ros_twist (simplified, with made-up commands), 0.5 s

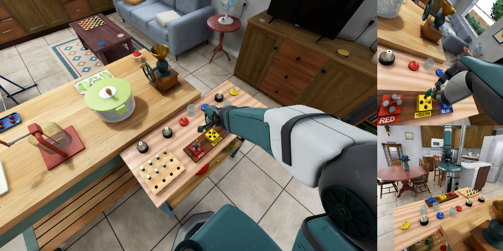R 303 472 212, -2 3 -100, 52 85 2, 2, tips 15 35 124, 17 59 125, 7 45 62. Base. Head 50 57. Camera -15 227 805, 35 42 -84, 77 -64 0

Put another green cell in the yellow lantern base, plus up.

twist: {linear: {x: 0.135, y: 0.008, z: -0.053}, angular: {x: 0.01, y: 0.00, z: -0.18}}
gripper: {position: 0.000}
thumb: {thumb_x: 0.002, thumb_y: 0.000, thumb_z: 0.002}
index: {index_x: 0.000, index_y: 0.000, index_z: 0.000}
middle: {middle_x: 0.000, middle_y: 0.000, middle_z: 0.000}
cmd_vel: {linear: {x: 0.000, y: 0.000}, angular: {z: 0.000}}
head: {pan: 0.00, tilt: 0.00}
